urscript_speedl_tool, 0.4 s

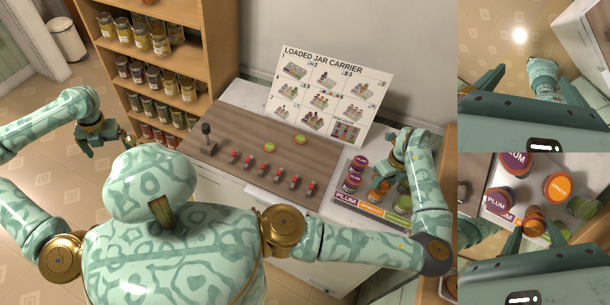R 460 841 488, 0 100 0, 96 0 28, 50. L -398 720 552, 0 100 0, 99 0 10, 110. Base. Camera 968, -3 80 60, 100 4 0

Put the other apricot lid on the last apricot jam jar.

speedl(in_tool([-0.001, 0.001, 0.004, 0.00, 0.00, 0.00]), a=5) # right
rq_move(166) # right
speedl(in_tool([0.000, 0.000, 0.000, 0.00, 0.00, 0.00]), a=5) # left
rq_move(0) # left
set_base([0.000, 0.000, 0.000])
